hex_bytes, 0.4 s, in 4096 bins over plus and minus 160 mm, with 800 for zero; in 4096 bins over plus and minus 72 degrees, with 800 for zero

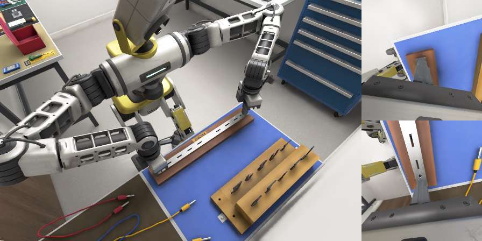R -131 658 296, 0 100 0, 59 0 -81, 0. L 214 659 535, 0 100 -1, 16 -1 -99, 0. Base. Camera 1439, -6 79 60, 100 7 0

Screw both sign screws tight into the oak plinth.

800800800800800800FFF8037FA814803804AB4FFF800800800
